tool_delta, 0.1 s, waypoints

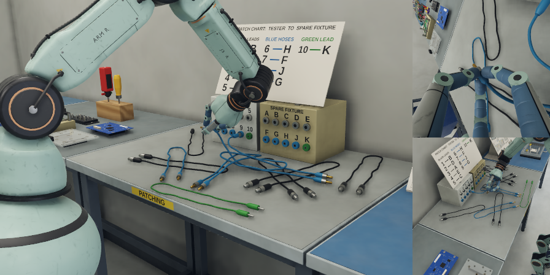R -5 308 1269, -50 58 64, 37 81 -45, 8, tips 0 -11 146, 11 3 145, -12 5 145. Base. Camera 415, -1 26 97, 100 4 0

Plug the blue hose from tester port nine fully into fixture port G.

R510489456511529521492t500502499i488498494m512497494 B499500500
